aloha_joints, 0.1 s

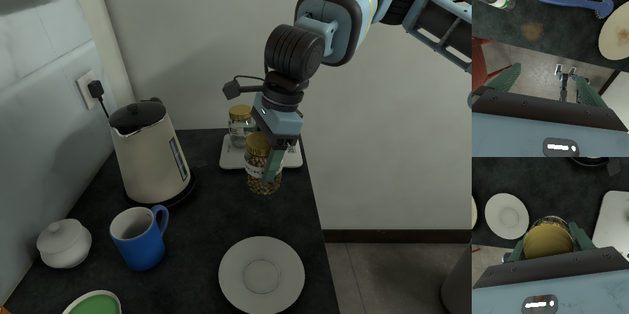R joints -18 127 55 111 101 -67 34, 535 -273 142, 27 8 -96, 31 -95 1, 72. L joints 13 128 33 109 126 -86 36, 439 346 240, 0 0 -100, 0 -100 0, 110. Torso joints 326. Camera 530 163 480, 10 -80 -59, -99 -6 -8
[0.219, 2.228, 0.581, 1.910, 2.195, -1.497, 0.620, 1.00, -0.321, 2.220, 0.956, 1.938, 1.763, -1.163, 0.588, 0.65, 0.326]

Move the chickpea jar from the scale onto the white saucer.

[0.220, 2.228, 0.581, 1.910, 2.195, -1.497, 0.620, 1.00, -0.363, 2.330, 1.008, 1.924, 1.806, -1.123, 0.516, 0.56, 0.326]
